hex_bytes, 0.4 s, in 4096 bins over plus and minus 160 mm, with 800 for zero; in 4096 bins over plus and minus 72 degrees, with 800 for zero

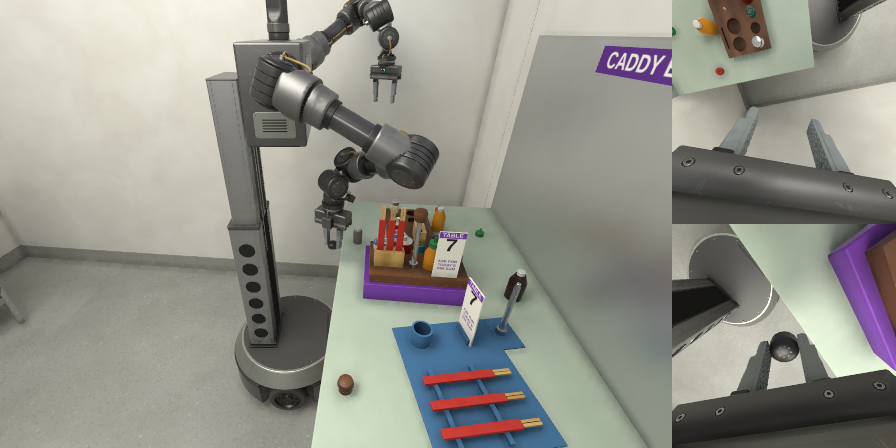R -8 593 875, 0 100 0, 88 0 -48, 33. L 190 225 1338, 1 100 0, -86 1 51, 60. Base. Camera 1507, 0 51 86, 100 0 0

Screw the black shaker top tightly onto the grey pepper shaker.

BC583A7D98057FD619C26800800800800800800748800800800
